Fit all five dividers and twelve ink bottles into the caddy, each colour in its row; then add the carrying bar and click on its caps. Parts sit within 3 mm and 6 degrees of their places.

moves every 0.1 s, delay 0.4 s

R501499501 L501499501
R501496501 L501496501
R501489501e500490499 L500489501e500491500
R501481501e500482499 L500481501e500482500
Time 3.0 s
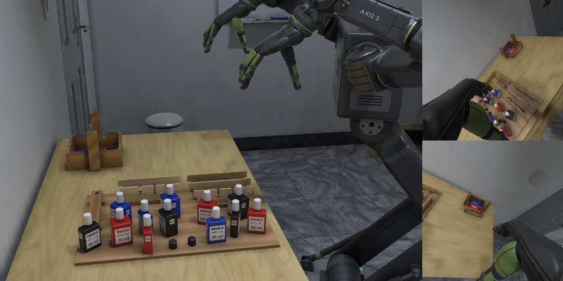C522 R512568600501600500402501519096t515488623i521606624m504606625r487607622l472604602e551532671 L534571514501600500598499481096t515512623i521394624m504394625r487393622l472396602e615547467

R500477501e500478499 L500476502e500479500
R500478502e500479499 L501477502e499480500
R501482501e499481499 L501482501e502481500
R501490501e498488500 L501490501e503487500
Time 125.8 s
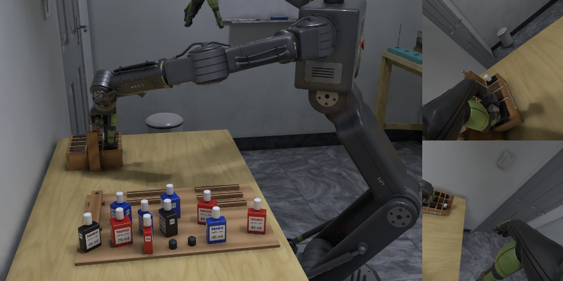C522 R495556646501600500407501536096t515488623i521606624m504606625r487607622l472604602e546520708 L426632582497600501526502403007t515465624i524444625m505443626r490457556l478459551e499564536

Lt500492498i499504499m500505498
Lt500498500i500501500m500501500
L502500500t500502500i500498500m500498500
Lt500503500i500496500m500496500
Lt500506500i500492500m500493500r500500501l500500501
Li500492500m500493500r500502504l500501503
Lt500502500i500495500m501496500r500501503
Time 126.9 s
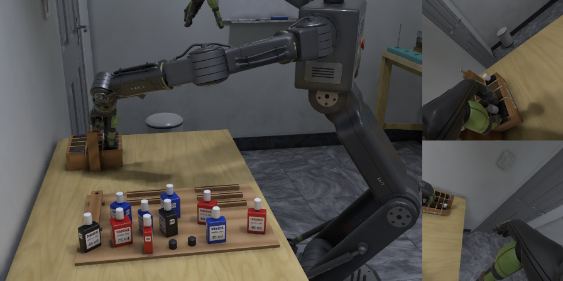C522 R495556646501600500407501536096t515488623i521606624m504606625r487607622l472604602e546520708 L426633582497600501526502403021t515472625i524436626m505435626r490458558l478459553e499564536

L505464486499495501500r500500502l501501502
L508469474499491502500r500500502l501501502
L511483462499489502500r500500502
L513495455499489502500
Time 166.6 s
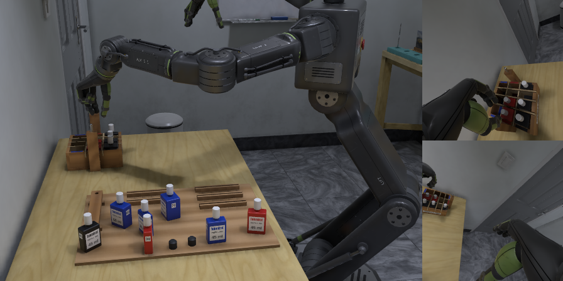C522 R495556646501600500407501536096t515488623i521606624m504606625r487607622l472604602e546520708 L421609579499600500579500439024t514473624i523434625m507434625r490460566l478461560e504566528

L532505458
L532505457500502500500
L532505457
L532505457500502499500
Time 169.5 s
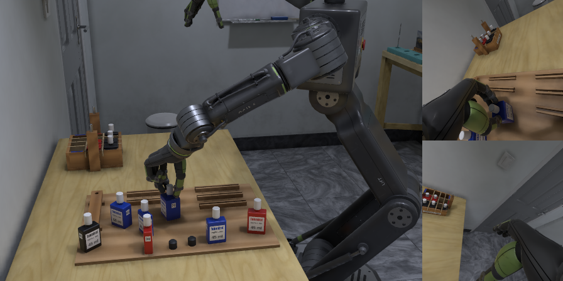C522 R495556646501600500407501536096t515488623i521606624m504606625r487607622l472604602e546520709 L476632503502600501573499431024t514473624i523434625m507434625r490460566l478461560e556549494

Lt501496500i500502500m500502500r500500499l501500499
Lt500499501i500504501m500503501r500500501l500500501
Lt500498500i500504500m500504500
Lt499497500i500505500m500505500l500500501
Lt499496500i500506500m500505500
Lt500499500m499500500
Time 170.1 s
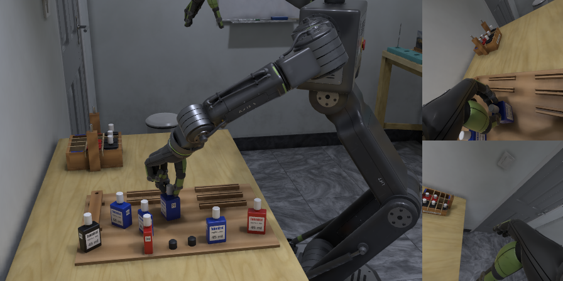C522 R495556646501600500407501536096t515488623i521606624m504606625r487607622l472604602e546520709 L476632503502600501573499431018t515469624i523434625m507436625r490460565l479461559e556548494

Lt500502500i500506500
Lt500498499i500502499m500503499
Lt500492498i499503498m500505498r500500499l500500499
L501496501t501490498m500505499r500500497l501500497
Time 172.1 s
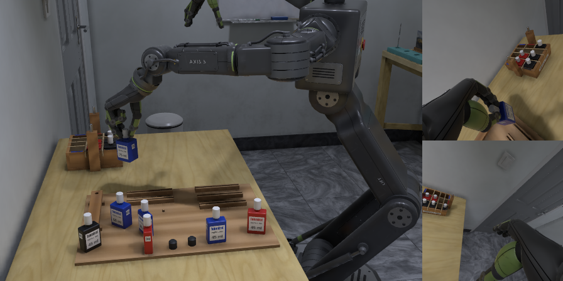C522 R495556646501600500407501536096t515488623i521606624m504606625r487607622l472604602e546520708 L444607536500600501596500473008t516465624i523443625m507442625r490459557l479459552e538554500

L467482537500486500500e456507546
L467483537499486501500
L468483536499485501500
L470487534499485501500
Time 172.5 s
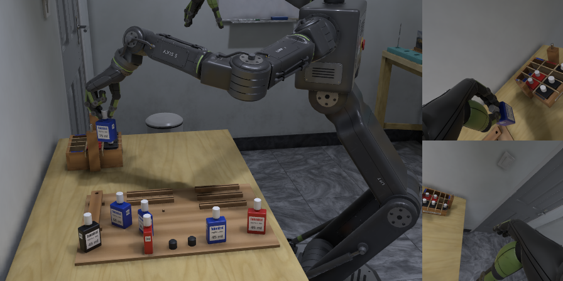C522 R495556646501600500407501536096t515488623i521606624m504606625r487607622l472604602e546520708 L429599551499600501600501495008t516465624i523443626m507442626r490458556l478458551e519566512

L473497530499485501500
L477510526499484501500
L485528517499485501500
L492541509499486501500
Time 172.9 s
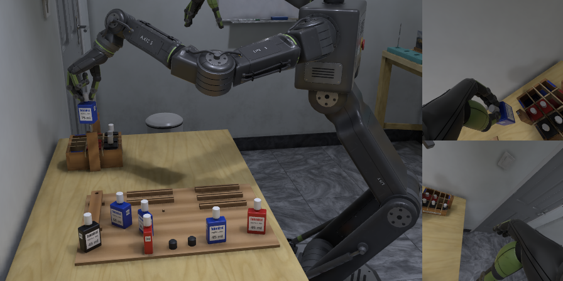C522 R495556646501600500407501536096t515488623i521606624m504606625r487607622l472604602e546520708 L413592567499600500599501517008t516465624i523443626m507442626r490457556l478458551e501567533

L497542502499491500500
L501535501500496500500
L502528500500498501500
L502522500
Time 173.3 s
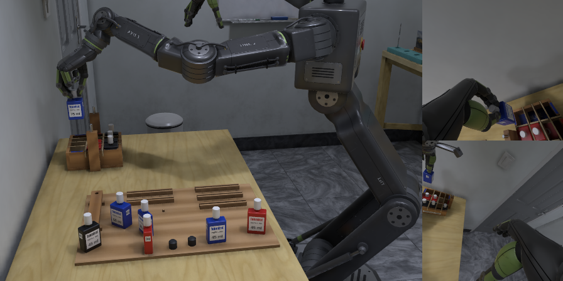C522 R495556646501600500407501536096t515488623i521606624m504606625r487607622l472604602e546520708 L403597579498600499592502539008t516465624i523443626m507442626r490457556l478458551e493566553

L502512501
L502503501
hold
hold
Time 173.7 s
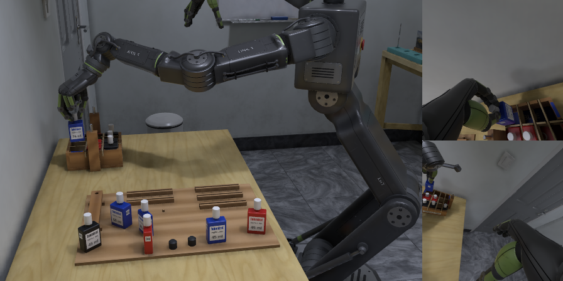C522 R495556646501600500407501536096t515488623i521606624m504606625r487607622l472604602e546520708 L402613579498600499588502548008t516465624i523443626m507442626r490457556l478458551e493573556

L501498500500503500500
L500499501500507501500e501498495
L500501501500508502500
L500502500t499489496i500505498m499508496
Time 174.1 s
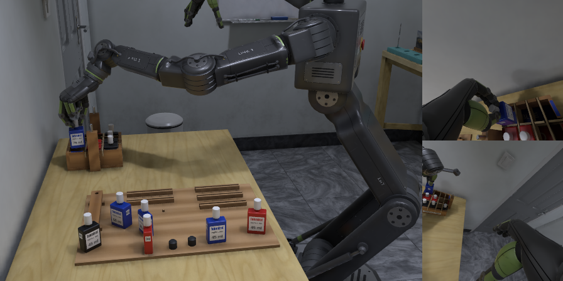C522 R495556646501600500407501536096t515488623i521606624m504606625r487607622l472604602e546520708 L402617579498600498588503548008t516465624i523443626m507442626r490457556l478458551e494574556

L501504500
L502504501
L502504501t499489497i499503499
L502503500
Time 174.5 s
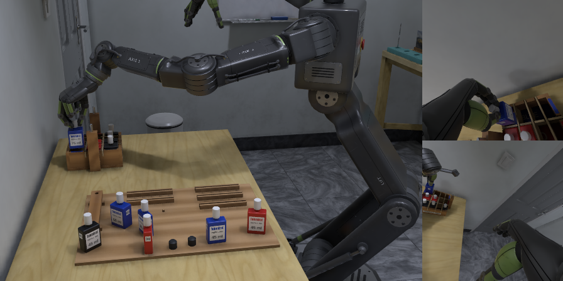C522 R495556646501600500407501536096t515488623i521606624m504606625r487607622l472604602e546520708 L401617579496600499591504541008t516465624i523443626m507442626r490457556l478458551e494574554

L502503500
L502504500
L501504501
L501504501
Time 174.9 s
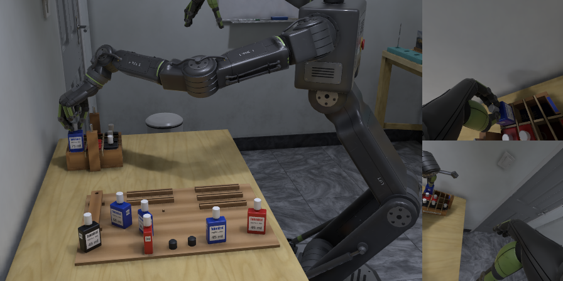C522 R495556646501600500407501536096t515488623i521606624m504606625r487607622l472604602e546520708 L401620579496600499592504540007t515465624i524444625m506442625r490457556l478458551e494575554

L502503501
L502504500
L502504500
L502504500
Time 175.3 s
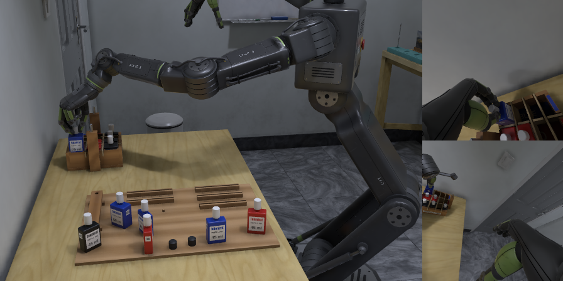C522 R495556646501600500407501536096t515488623i521606624m504606625r487607622l472604602e546520708 L401622579496600499592504540007t515465624i524444625m506442625r490457556l478458551e495576554

L501503501
L501503501
L502504501
L502504500
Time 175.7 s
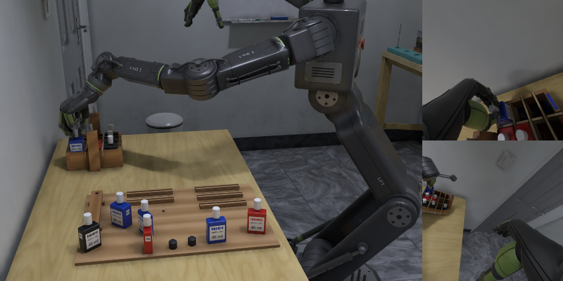C522 R495556646501600500407501536096t515488623i521606624m504606625r487607622l472604602e546520708 L401625579496600499592504540007t515465624i524444625m506442625r490457556l478458551e495577554

L502503500
L502503501
L501504501
L501504500
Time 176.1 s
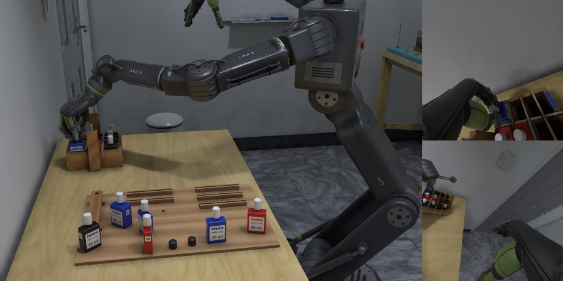C522 R495556646501600500407501536096t515488623i521606624m504606625r487607622l472604602e546520708 L401628579496600499592504540007t515465624i524444625m506442625r490457556l478458551e495579555

L502504500
L502503500
L502501501
hold
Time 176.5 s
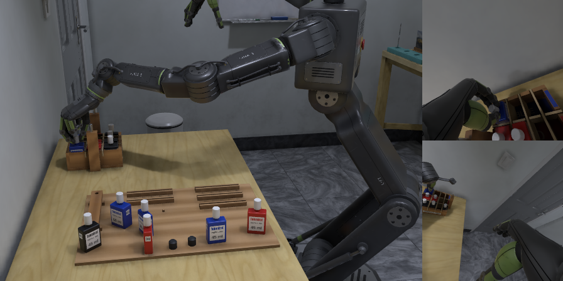C522 R495556646501600500407501536096t515488623i521606624m504606625r487607622l472604602e546520708 L401630579496600499592504540007t515465624i524444625m506442625r490457556l478458551e495579555

hold
hold
L501500500t499494498i500501499m500504498
Lt500499500i500501500m500501500
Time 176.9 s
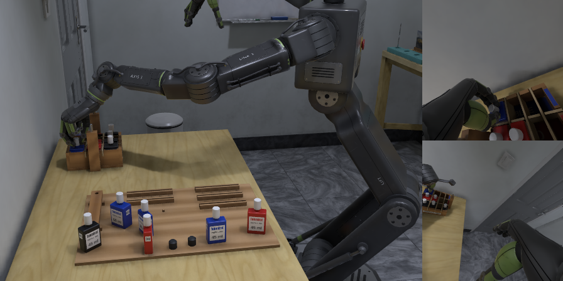C522 R495556646501600500407501536096t515488623i521606624m504606625r487607622l472604602e546520708 L401632579496600499592504540007t515465624i524444625m506442625r490457556l478458551e495580556

Lt500502500i500498500m500498500
Lt500504500i500496500m500496500
Lt500505500i500493500m500494500r500501502l500501501
Lt500505500i500493500m500495500r500502504l500502504
L502497500500500500500t500502500i500496500m500498500r500504505l501503504
L502497500r500502506l501501505
L502491501r500500504
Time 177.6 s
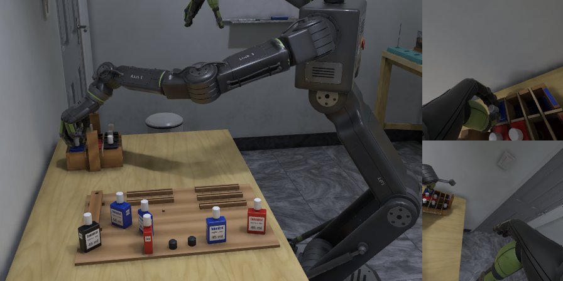C522 R495556646501600500407501536096t515488623i521606624m504606625r487607622l472604602e546520708 L401632579496600499592504540013t515468624i524441625m506439625r490457556l478458551e495580556

L502478501r500499503l500500503
L502464499r500500502
L503455497500498500500r500500502l500500502
L505454488500496499500t500502500i500498500m500498500r500500502
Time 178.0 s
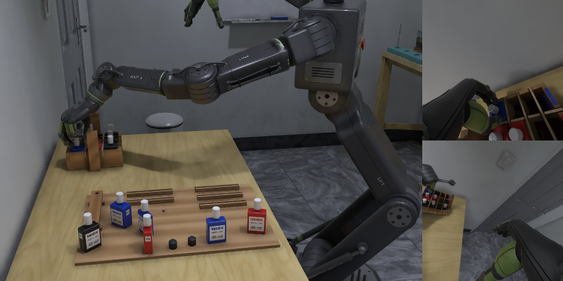C522 R495556646501600500407501536096t515488623i521606624m504606625r487607622l472604602e546520708 L401632579497600499592504540020t515471624i524436625m506436625r490460561l479461555e495580556

L510464473500495499500e502485480
L514478461500495499500e507490470
L516492454500495499500
L516501452500495499500
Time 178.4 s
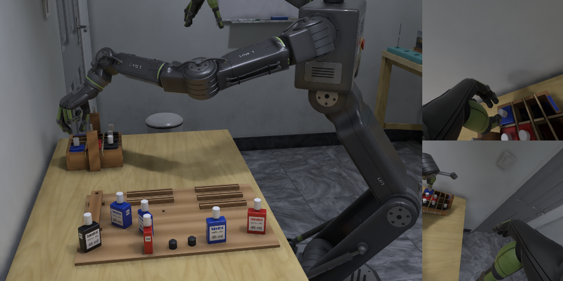C522 R495556646501600500407501536096t515488623i521606624m504606625r487607622l472604602e546520708 L401619578496600499591504541020t515471624i524436625m506436625r490460564l478461558e495576553

L516504452500495499500
L516504453500496499500
L517504452500496499500
L517504452501495500500
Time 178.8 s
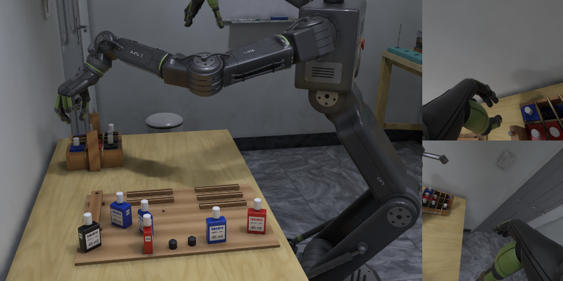C522 R495556646501600500407501536096t515488623i521606624m504606625r487607622l472604602e546520708 L406609563498600498588503548024t515473624i524434625m506434625r490459566l478460559e498572541

L516504452500495500500
L516504452500496499500
L516504452500496499500
L516504452500495500500
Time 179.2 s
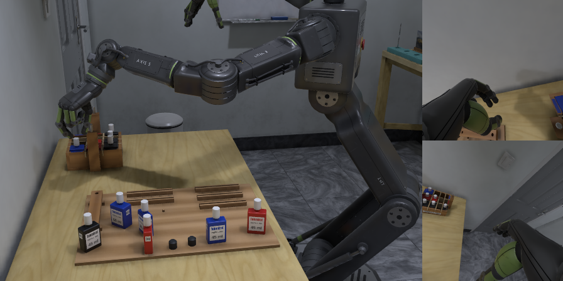C522 R495556646501600500407501536096t515488623i521606624m504606625r487607622l472604602e546520708 L414612539499600499584501555024t515473624i524434625m506434625r490459566l478460559e508572524

L517504452500495500500e517490482
L517504452500496499500
L516504452500496499500
L516504452500495500500
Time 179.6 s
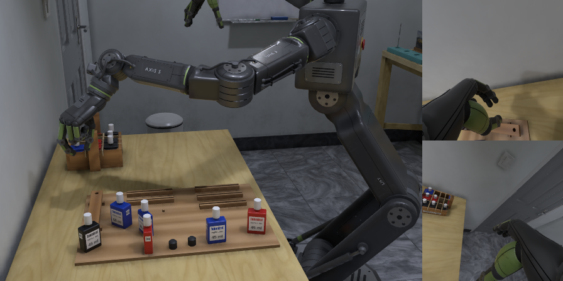C522 R495556646501600500407501536096t515488623i521606624m504606625r487607622l472604602e546520708 L419614520500600499580501560024t515473624i524434625m506434625r490459566l478460559e515570517

L516503452500495500500
L517504452500496500500
L517505453500495500500
L514507461500495500500
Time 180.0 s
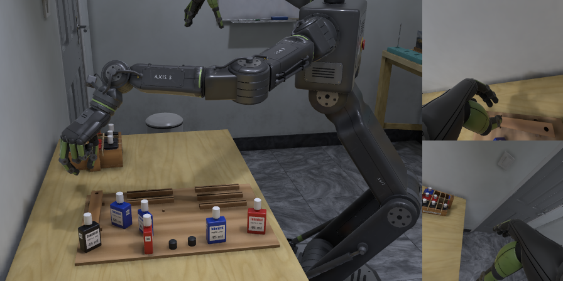C522 R495556646501600500407501536096t515488623i521606624m504606625r487607622l472604602e546520709 L427617496501600499575499566024t515473624i524434625m506434625r490459566l478460559e523566508

L509514477500497500500
L505516489
hold
hold
